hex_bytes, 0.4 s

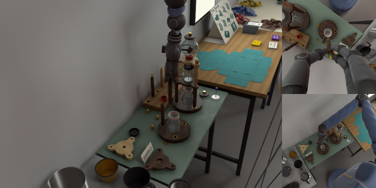R 92 645 1075, -11 99 -3, -8 -4 -100, 5, tips 0 -15 176, 15 14 178, -15 11 178. Base. Camera 946, -4 56 83, 100 7 0

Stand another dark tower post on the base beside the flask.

912B4EB0480180B82FFFF800800800800800800800800800800800800
